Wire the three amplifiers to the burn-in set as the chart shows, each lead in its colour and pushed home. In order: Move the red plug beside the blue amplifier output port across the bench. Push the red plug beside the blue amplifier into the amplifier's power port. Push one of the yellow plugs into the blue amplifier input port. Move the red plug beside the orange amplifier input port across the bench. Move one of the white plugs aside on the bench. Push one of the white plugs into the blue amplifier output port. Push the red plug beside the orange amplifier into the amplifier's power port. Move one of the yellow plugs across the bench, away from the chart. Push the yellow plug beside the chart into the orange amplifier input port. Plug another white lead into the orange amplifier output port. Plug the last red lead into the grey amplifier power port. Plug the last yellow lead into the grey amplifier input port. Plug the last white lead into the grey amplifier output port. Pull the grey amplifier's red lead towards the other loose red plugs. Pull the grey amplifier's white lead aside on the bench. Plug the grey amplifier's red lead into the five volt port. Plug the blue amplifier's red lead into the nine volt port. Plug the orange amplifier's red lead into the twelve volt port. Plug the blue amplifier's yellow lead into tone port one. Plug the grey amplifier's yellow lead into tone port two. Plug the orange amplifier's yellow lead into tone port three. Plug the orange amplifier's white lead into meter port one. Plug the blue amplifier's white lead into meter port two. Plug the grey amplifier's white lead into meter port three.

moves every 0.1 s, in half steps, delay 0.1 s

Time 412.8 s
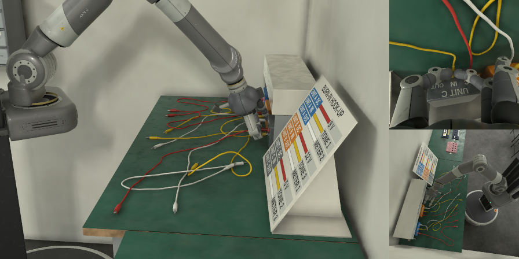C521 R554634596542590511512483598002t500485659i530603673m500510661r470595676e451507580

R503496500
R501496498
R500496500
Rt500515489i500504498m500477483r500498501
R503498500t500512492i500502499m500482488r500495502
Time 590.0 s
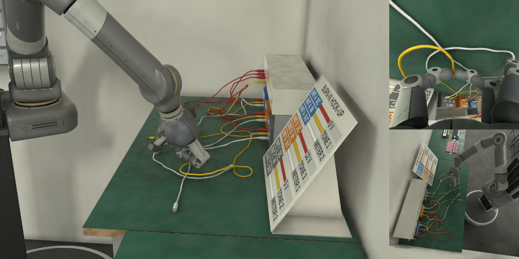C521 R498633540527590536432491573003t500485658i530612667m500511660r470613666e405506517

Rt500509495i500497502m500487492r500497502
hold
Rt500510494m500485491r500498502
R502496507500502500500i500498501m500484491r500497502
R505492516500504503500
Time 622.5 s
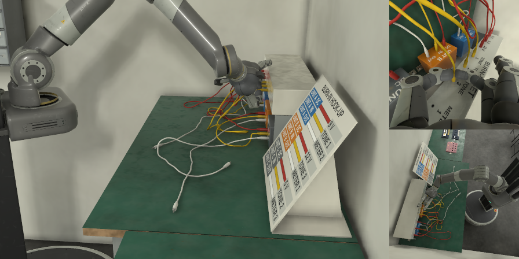C521 R557607626550552569506418557000t500487656i530597675m500510659r470601674e449509600

Rm500475483
R502500497t500510494i500506497m500482488r500506496
Rt500500499i500517491m500496497r500516489
R501500498t500494501i500526483m500507500r500517488
R500498497t500493501i500522484m500508500r500515489
R490494493t500493502i500513490m500508501r500511491
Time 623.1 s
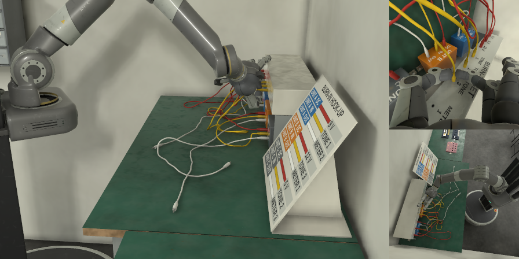C521 R557607626550552569506418557006t500484657i530616664m500513659r470616664e449508600

R476488489t500496501m500504501
R461480486499500502500t500499500
R448474486496500502500m500499500e458462499
R430474493489500502500e436450505
R414476501480500503500
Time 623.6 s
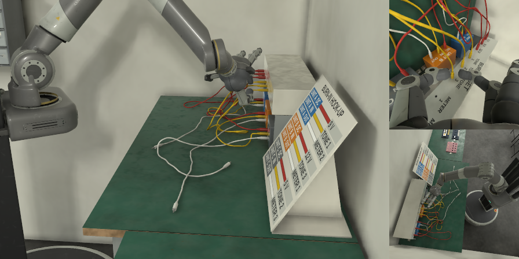C521 R547602623550554567507420559016t500479657i530625657m500518660r470625657e442502598

R406480495475504504500
R408488479472508504500
R431504445476520505500
R456520412482530507500
R466526399484534508500
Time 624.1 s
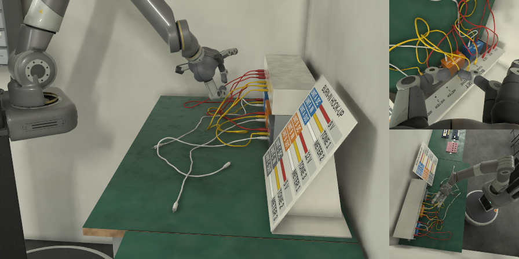C521 R525600614555568548517434573015t500480657i530625657m500518660r470625657e417487596

R469526399484536508500
R467526398484538508500
R469528399484538508500
R469528399486536509500
R469526399486536509500
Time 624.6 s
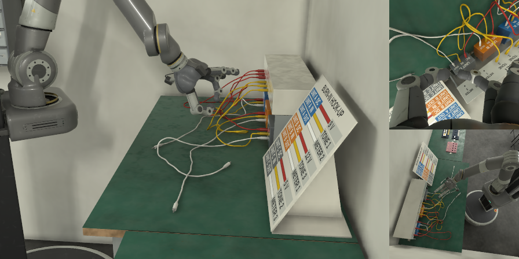C521 R516608585562577518546446570015t500480657i530625657m500518660r470625657e409483591

R470526397486538512500
R470528397488538513500
R470528397488536513500
R470528397488536513500e533514532
R473528397490538513500e549526557
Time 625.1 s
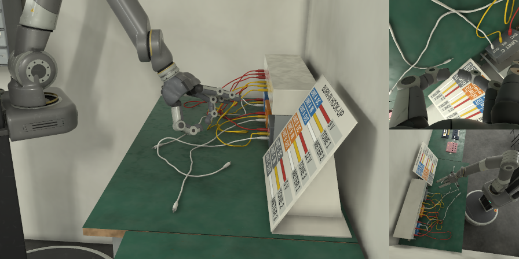C521 R507615555554584489574460555015t500480657i530625657m500518660r470625657e410483590

R474528398490538513500e566540572
R473528397491538516500
R471526396492536517500
R473526397494536515500
R471526396495536516500
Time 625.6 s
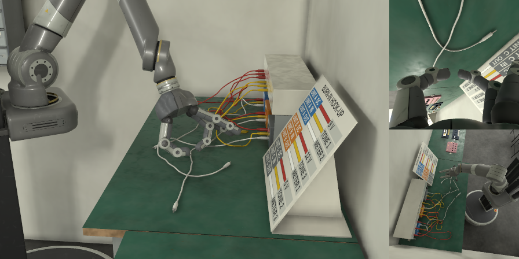C521 R499623526533588467593475527015t500480657i530625657m500518660r470625657e428495607

R473526397496536515500
R473526402496534515500e592588501
R476522412499530514500e580582490
R481520428500526510500e562566477
R485514444500520507500e545550476
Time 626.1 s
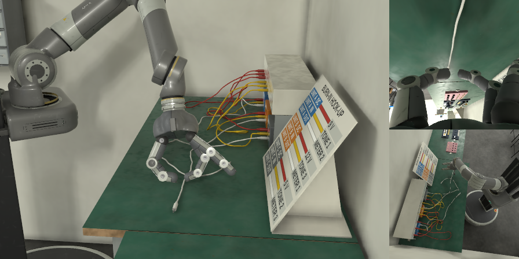C521 R491630500509591459599489496015t500480657i530625657m500518660r470625657e454518610

R488510456500514507500
R493506472499508504500
R495504486499504502500
R496500495
hold
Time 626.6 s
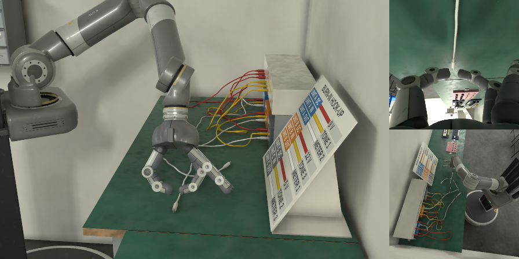C521 R488632491500591459599493486015t500480657i530625657m500518660r470625657e462527605

hold
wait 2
R502508501
R503514500
R501520498
R501526498
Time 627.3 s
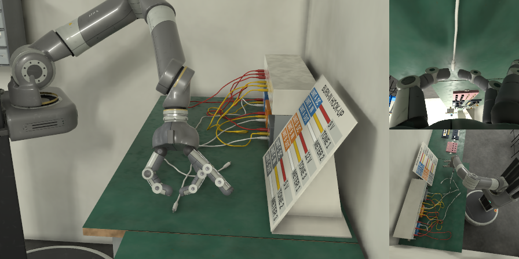C521 R489634491500591458599493486015t500480657i530625657m500518660r470625657e462527604

R500524500
R500518500
R500512500
R500508500
hold
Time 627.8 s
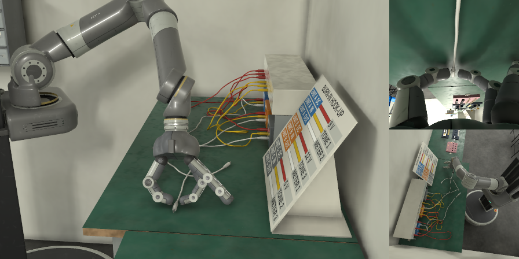C521 R489639490500591458599493486015t500480657i530625657m500518660r470625657e464530603

hold
hold
Rt500504500m500495500
hold
Rt500504500m500495500
Rt500504500m500495500
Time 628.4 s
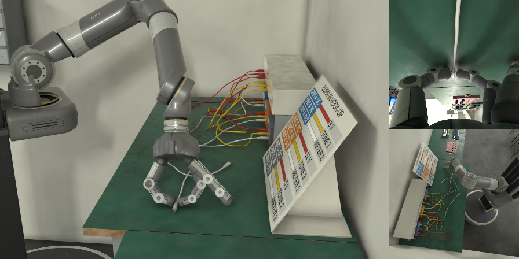C521 R489640490500591458599493486008t500483657i530625657m500514660r470625657e464530603

Rm500495500
Rt500504500m500495500
Rt500502498m500496497r500499501
Rt500508495i500496503m500486491r500495505
Rt500513491i500493506m500477483r500493506
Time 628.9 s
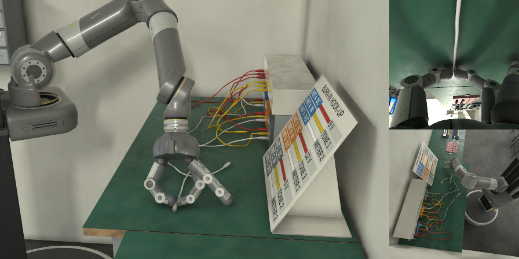C521 R489640491501591458599493486003t500485658i530624657m500511660r470624657e464530603

Rt500515490i500493506m500475482r500493506
R500498500t500514491i500492506m500478485r500492506
R500496503t500514492i500492506m500478486r500492506
R501492506t500515490i500492506m500476483r500492506
R500486510t500517489i500492506m500474481r500492505
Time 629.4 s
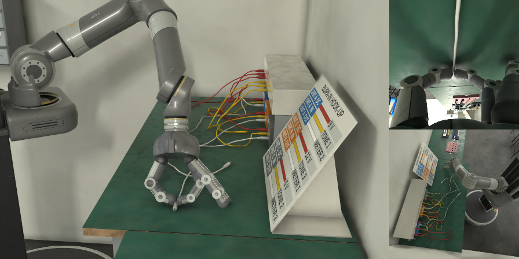C521 R489639491501591458599492486002t500485658i530616664m500510661r470613667e464529603

R500482513i500492505r500492505
R500480513t500514491i500492505m500478485r500493504
R503482510t500510493i500492505m500483489r500492505
R502486504t500508495i500492505m500487492r500493504e497500510
R502490501i500493504r500496502e498502506
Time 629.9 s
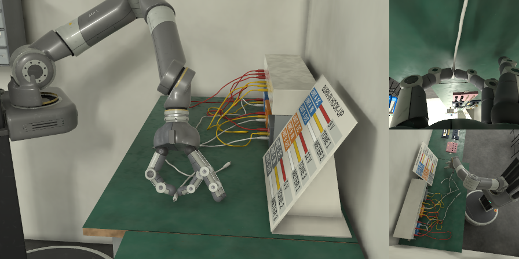C521 R489634494501591458599493486002t500485658i530604672m500510661r470601674e461527606

R502496501i500496502r500500499e499500502
Rr500500499
R500500500i500499500r500498500
Ri500499500r500496502
hold
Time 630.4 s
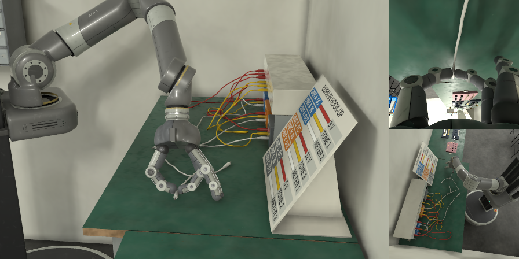C521 R490633494501591458599493486002t500485658i530598675m500510661r470597675e461527607

Ri500497501
Ri500515491r500516491
Rr500516491
Ri500515491r500516491
Ri500515489r500515489
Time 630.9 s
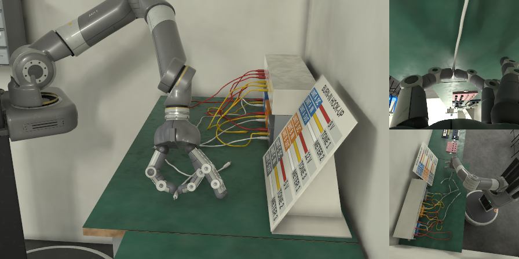C521 R490633494501591458599493486002t500485658i530610668m500510661r470609669e461527607

Ri500513490r500513489
Ri500511491r500510492
Rr500507494
hold
hold
hold
